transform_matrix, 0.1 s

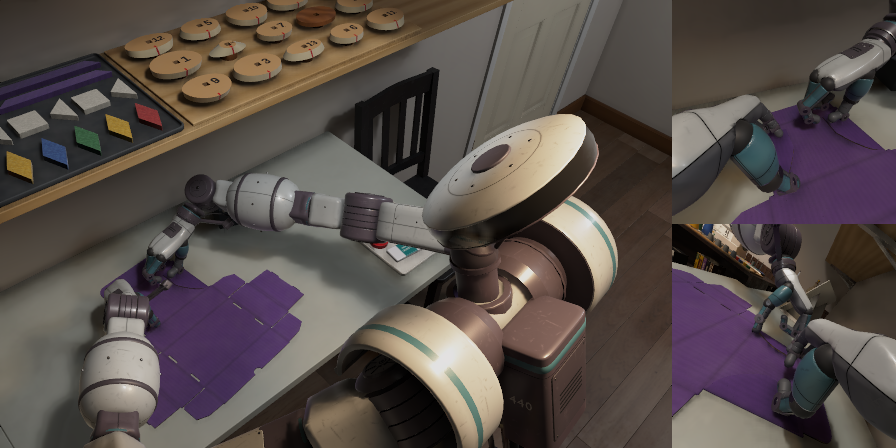R 840 114 817, -2 35 -94, -7 93 35, 13, tips 25 33 131, 27 78 133, 8 54 88. L 789 210 825, 6 -37 -93, -100 -5 -5, 51, tips 21 -9 153, 21 -106 155, 9 -54 93. Base. Camera -151 662 2087, 45 -56 -69, -73 -67 7
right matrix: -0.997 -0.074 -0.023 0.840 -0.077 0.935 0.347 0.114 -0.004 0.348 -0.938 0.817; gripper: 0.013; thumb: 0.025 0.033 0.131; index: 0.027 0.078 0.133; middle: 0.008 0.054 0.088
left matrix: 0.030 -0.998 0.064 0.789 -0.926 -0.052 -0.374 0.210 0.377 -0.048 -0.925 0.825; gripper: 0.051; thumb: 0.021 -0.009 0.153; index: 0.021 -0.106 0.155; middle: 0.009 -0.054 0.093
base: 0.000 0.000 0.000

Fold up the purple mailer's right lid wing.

right matrix: -0.997 -0.074 -0.027 0.841 -0.078 0.932 0.355 0.108 -0.001 0.356 -0.934 0.822; gripper: 0.005; thumb: 0.025 0.040 0.130; index: 0.027 0.075 0.133; middle: 0.008 0.054 0.085
left matrix: 0.035 -0.996 0.080 0.792 -0.925 -0.063 -0.375 0.209 0.378 -0.061 -0.924 0.812; gripper: 0.036; thumb: 0.021 -0.022 0.153; index: 0.021 -0.103 0.155
